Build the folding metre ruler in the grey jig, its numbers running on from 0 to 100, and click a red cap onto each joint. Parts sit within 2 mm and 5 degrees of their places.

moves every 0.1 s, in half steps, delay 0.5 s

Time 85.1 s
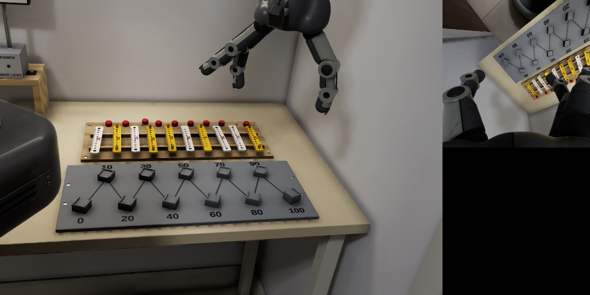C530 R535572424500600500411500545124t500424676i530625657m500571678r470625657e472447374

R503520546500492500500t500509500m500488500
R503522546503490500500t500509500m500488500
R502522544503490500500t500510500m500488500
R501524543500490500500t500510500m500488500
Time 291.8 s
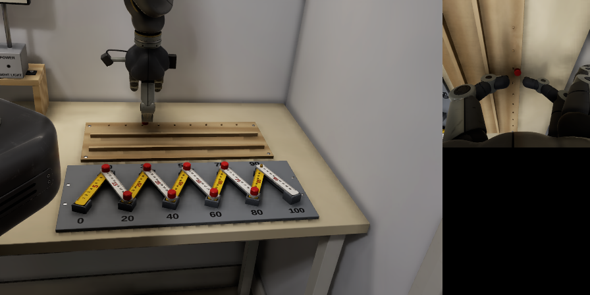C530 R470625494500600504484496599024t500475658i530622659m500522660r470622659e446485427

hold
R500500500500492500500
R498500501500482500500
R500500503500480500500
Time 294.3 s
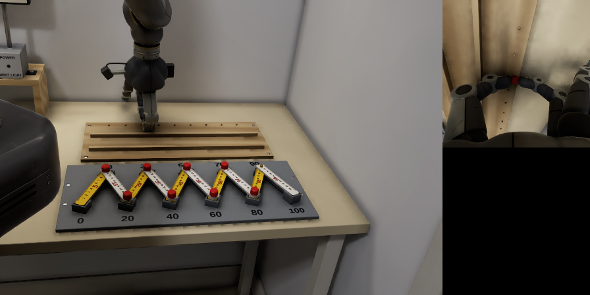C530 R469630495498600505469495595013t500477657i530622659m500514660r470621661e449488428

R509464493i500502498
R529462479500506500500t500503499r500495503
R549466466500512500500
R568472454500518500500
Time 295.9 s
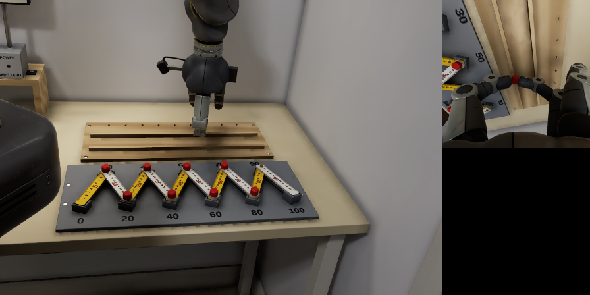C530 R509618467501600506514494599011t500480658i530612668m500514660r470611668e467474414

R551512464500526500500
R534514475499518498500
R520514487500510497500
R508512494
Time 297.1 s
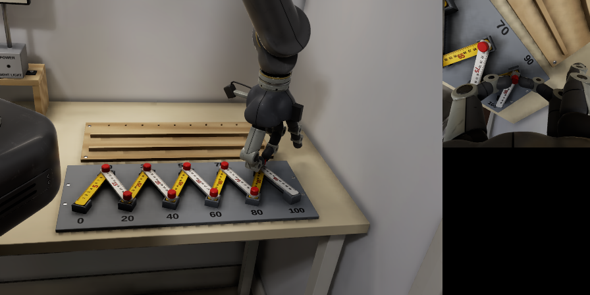C530 R538623447503600504555494583011t500480658i530612668m500514660r470611668e481478410

R500508500
R500508500i500503498
R500508500t500503499r500496502
R500508500
R500508500m500495497r500495503
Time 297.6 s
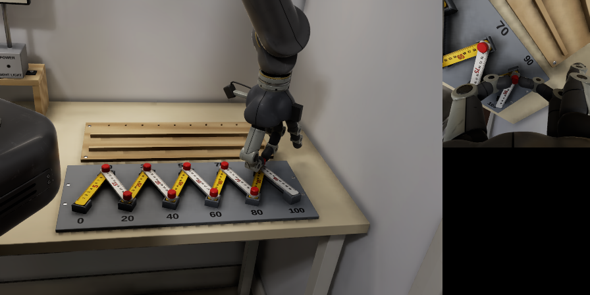C530 R538623447503600504555494583011t500480658i530611668m500514660r470611668e481479410

R499508498i500501499m500494497r500496502
R499510498t500504499i500499501r500495503
R500510500500500503500i500498501m500493497r500494503
Rt500505498i500499501m500492496r500494503
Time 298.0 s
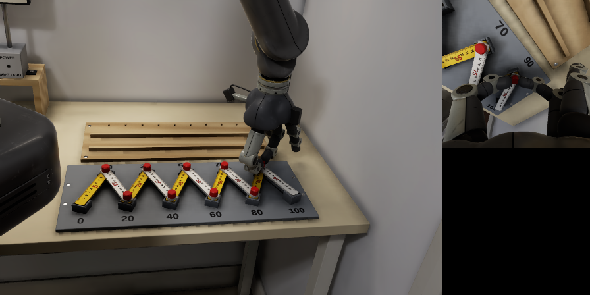C530 R538625447503600504555494583010t500480658i530611668m500514660r470606670e481480411

R500508500500500500500t500506498i500498501m500491496r500495502
R499508498i500496502m500490496
Rr500498501
Rt500507498i500496502m500489495
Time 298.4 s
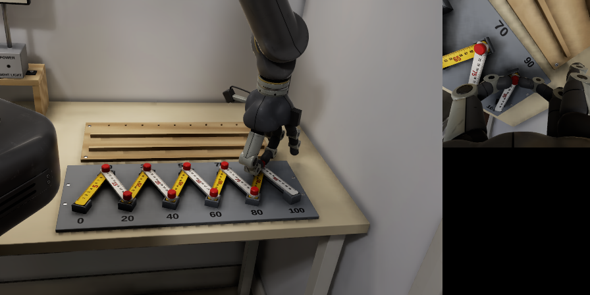C530 R538625447503600505555494583010t500480657i530610669m500513660r470601673e481480411

Rt500508497i500494503m500487494
R500510500i500494503
Ri500495503
Ri500495502
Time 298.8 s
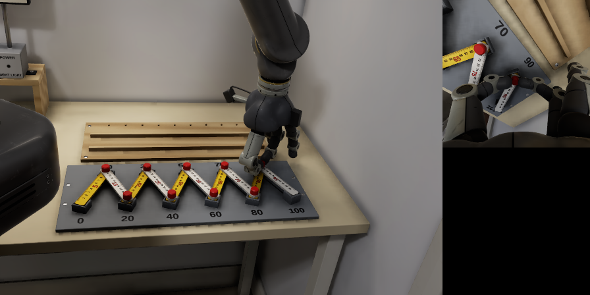C530 R538626447503600505555494583010t500480657i530606671m500513659r470596676e482481411

hold
hold
R500504500t500504499i500501500m500493497
R500500500t500499500i500502499m500499500
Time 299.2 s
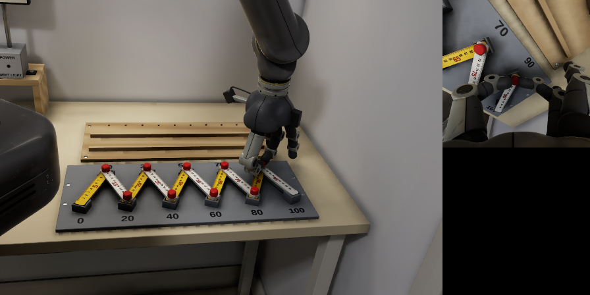C530 R538626447503600505555494583009t500481656i530600674m500513659r470595676e482481411

R500500500t500498500m500501500
R499500498t500497500i500501500m500503500
R499500498t500497500m500504500
R500498500t500492502i500508496m500510500r500508496
Rt500485502i500515491m500518500r500517491
R502494499t500484508i500516490m500522509r500517490
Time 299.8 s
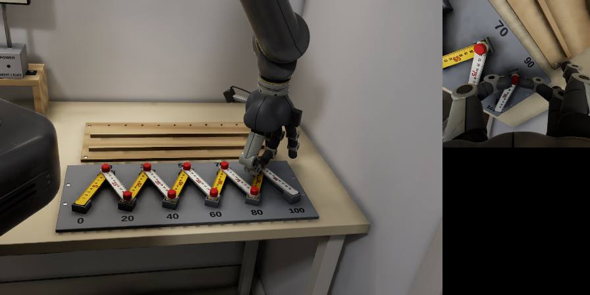C530 R538625447503600505555495583011t500479657i530597675m500514660r470595676e482480411

R500480500t500486508i500515490m500516509r500516489
R499464498i500512490r500514490
R496446498i500509493r500511492e475468492
R493432498t500498502r500506495
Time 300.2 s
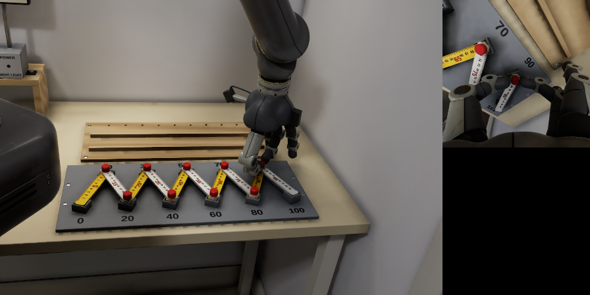C530 R537625447503600505555495583024t500474658i530602673m500521660r470599674e482480411

R486420496498500501500t500498501r500502498
R478414492t500500499i500501499r500502498
R469416487t500501499
R459420484497500502500t500501499
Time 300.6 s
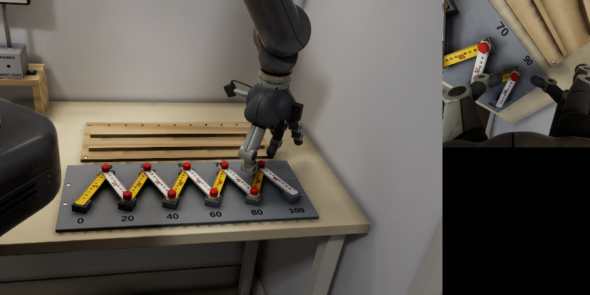C530 R537621447503600505555494583058t500459665i530619662m500540668r470618662e480477409

R450428479495500504500
R442440475495500504500
R440458476494500502500r500503497
R448474480494500502500
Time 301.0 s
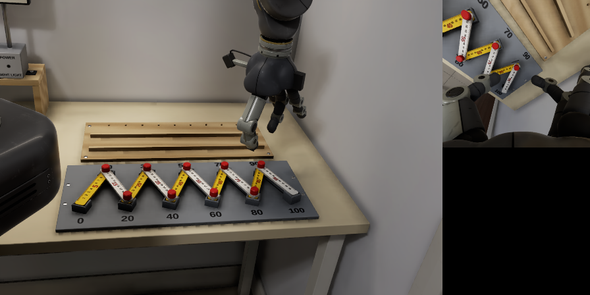C530 R534602445503600505555494583061t500457667i530624657m500541669r470622659e470463402

R463490486495500504500
R476496489
R485498494
R493500498498500501500
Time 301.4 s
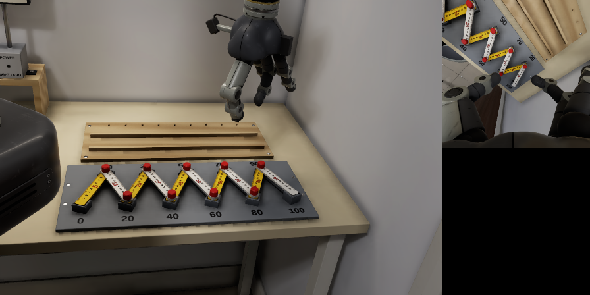C530 R522587440502600503555497583060t500457667i530625657m500541669r470623659e459452394

hold
hold
hold
hold
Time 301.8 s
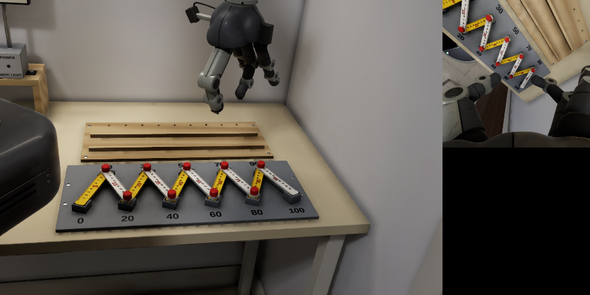C530 R515585438500600501556499583060t500458667i530625657m500541669r470622659e456450391

hold
hold
hold
hold
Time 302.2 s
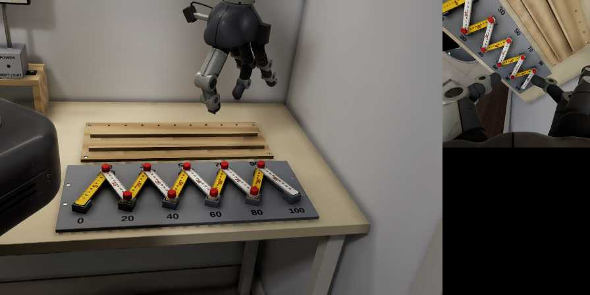C530 R514585437500600500556500583060t500458667i530625657m500541669r470622659e456450391

hold
hold
hold
hold
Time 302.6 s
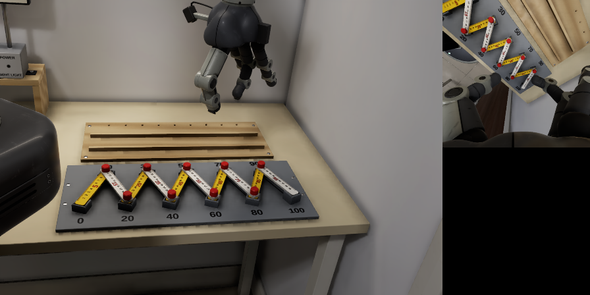C530 R514585437500600500556500583060t500458667i530625657m500541669r470622659e456450391

hold
hold
hold
hold
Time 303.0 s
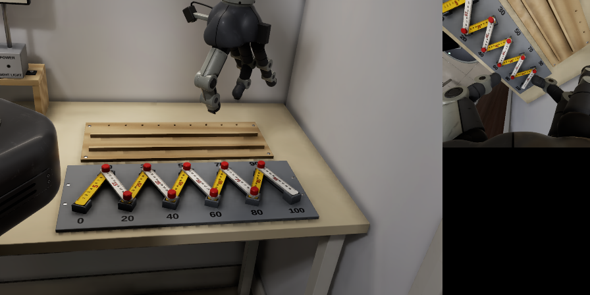C530 R514585437500600500556500583060t500458667i530625657m500541669r470622659e456450391

done
